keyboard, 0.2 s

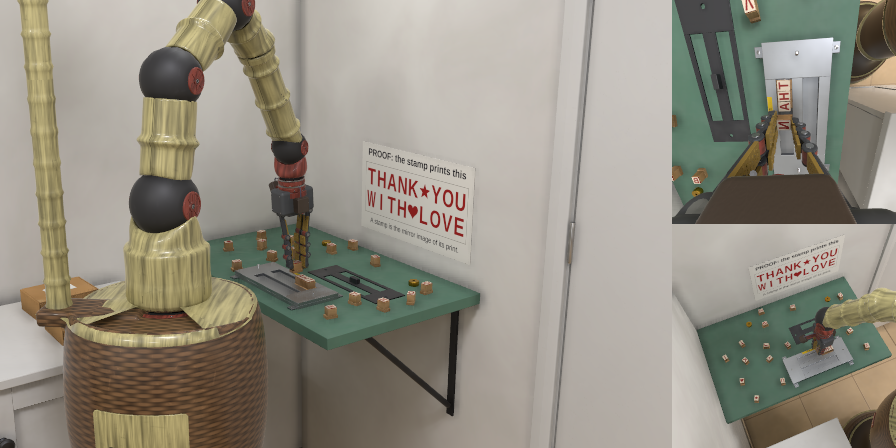R -93 652 1955, 4 100 4, -80 6 -59, 21. Camera 723, 0 28 96, 100 -1 0

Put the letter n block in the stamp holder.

> f12 s1 x11
